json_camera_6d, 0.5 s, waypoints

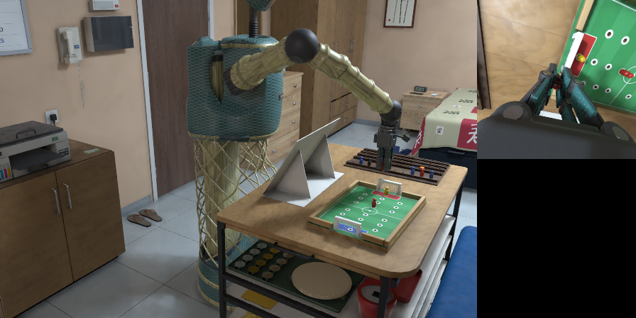R 598 26 1743, 1 94 35, -60 28 -75, 10. Base. Camera 749, -1 -94 -34
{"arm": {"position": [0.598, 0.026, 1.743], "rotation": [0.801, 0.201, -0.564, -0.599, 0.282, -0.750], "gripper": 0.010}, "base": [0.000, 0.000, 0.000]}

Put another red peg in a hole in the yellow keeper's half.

{"arm": {"position": [0.503, 0.086, 1.677], "rotation": [0.797, 0.204, -0.568, -0.604, 0.281, -0.746], "gripper": 0.000}, "base": [0.000, 0.000, 0.000]}
